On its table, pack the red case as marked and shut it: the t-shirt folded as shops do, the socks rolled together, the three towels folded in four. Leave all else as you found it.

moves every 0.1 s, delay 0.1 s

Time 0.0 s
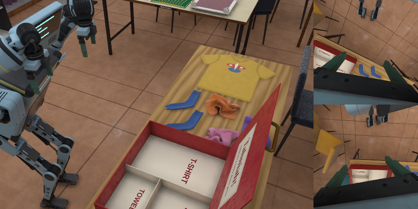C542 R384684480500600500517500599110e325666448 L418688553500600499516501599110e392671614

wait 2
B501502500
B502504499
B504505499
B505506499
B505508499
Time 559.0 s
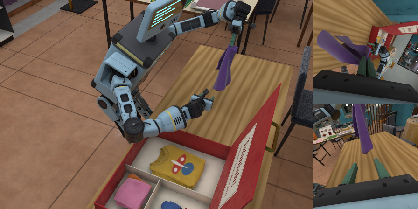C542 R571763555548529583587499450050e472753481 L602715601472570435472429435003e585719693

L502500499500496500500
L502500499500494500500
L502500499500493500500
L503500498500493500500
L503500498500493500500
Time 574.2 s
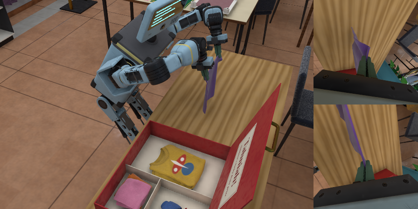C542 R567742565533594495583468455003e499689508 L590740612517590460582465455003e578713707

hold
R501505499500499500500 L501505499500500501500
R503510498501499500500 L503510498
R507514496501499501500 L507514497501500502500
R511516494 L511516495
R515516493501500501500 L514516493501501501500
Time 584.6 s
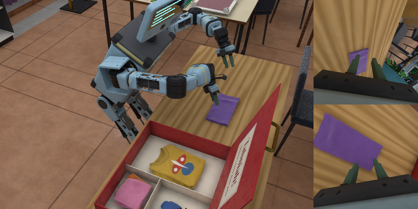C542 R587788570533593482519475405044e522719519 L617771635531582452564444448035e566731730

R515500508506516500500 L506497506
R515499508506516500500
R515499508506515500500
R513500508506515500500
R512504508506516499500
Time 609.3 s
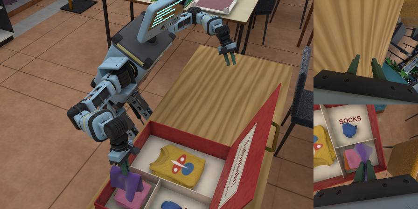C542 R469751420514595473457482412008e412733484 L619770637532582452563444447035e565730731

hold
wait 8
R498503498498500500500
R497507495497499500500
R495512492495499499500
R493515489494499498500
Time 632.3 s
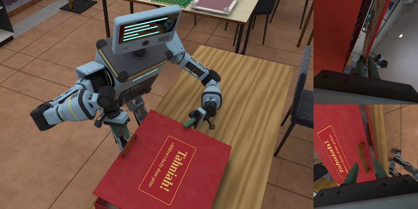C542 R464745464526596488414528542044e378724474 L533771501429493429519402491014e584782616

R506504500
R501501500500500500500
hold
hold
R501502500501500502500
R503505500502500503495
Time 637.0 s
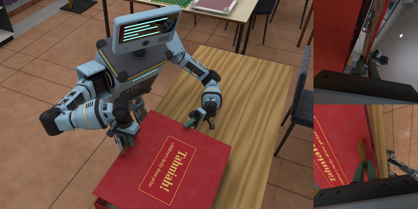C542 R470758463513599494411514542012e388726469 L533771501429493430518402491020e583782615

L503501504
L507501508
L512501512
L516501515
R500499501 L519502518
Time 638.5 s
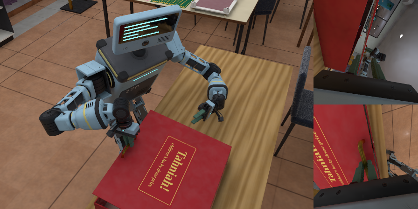C542 R470759463513599494411514543012e388726469 L547771515430497429515402489032e586779630

R497510502 L511491513504498491500
R497511503 L511491513504498492503
R497512503 L511490512504498492500
R497512503 L510490513504498491500
R497512503 L510491513505498491500
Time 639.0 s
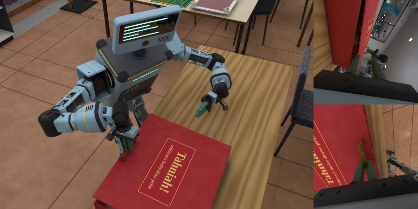C542 R468766464513599493411514543012e386728469 L552765522434514426500402481035e592766638

R497511503 L511491513505498491504
R497511503 L510490513504499491500
R498511503 L509491513504499492500
R498509503 L508493510503498494500
R498507502 L506495507502499496500
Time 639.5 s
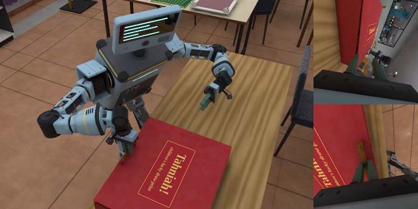C542 R468772464513599493411514543012e384731470 L558761529440530426486405473039e595754646

R498506502 L502497504501500498500
R498505502 L500499501501500499500
hold
hold
hold
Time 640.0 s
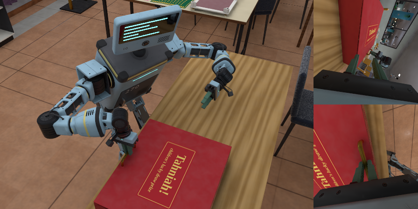C542 R467775464513599494411514543012e383732470 L559760530441534426483406471039e595751647

R498500502
R498501502
R498501502
R499501502
R499502502
R499502502
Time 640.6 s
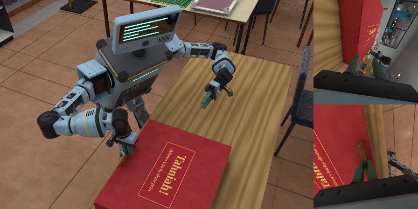C542 R467776464513599493411514543012e383732470 L559760530441533426483406471039e595751647

R499502502
hold
R499501502
R499502502
R499503502
R499504502
R499505502
R499500501
hold
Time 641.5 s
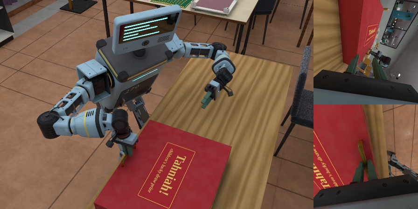C542 R467777464513599494411515543012e383732470 L559760530441533426483406471039e595751647

R499500501500501500500
hold
hold
hold
R500500500500500500500
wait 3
R500500500500501500510
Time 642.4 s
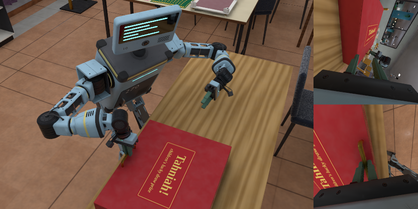C542 R467777464513599494411515542012e383732470 L559760530441533426483406471039e595751647

R500500500500501500508
hold
hold
R500500500500500500510
hold
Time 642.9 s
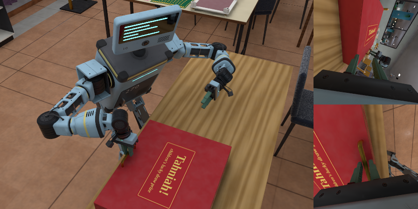C542 R467777464513599493411515543022e383732470 L559760530441533426483406471039e595751647

hold
hold
R499499501500500500506
R499496502501501500500
R499493502501501501500
R499491501
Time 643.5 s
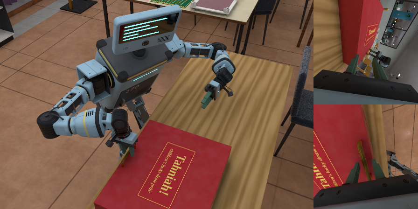C542 R467776465513599494411514544036e383732470 L559760530441533426483406471039e595751647

R498487500500500500507
R498481501
R497477502500500500503
R496476502500500499500
R495477501
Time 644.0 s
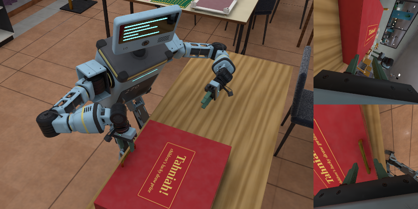C542 R466767466513599494411514544046e383730470 L559760530441533426483406471039e595751647

R493477501499500498500
R492477501498500497500
R490478500498500497500
R489478499499500497504
R488479498499500497500
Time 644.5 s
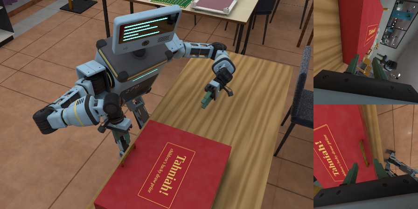C542 R462754466517598492412519544046e379727473 L559760530441533426483406471039e595751647

R488481498499500498500
R491485499499500498500
R494491500
R497496500
hold
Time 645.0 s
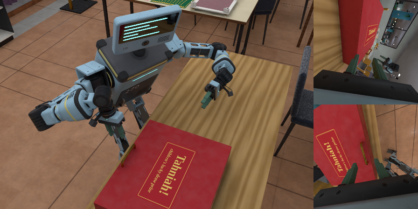C542 R456745465521597490413523543050e375726475 L559760530441533426483406471039e595751647

hold
hold
hold
hold
hold
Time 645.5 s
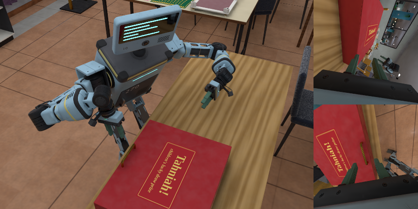C542 R456745465521597490413523543050e375726475 L559760530441533426483406471039e595751647

hold
hold
hold
hold
hold
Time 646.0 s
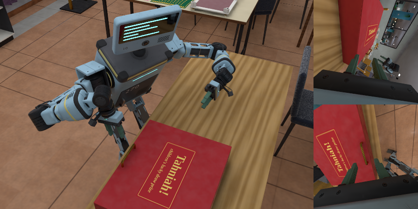C542 R456745465521597490413523543050e375726475 L559760530441533426483406471039e595751647

done
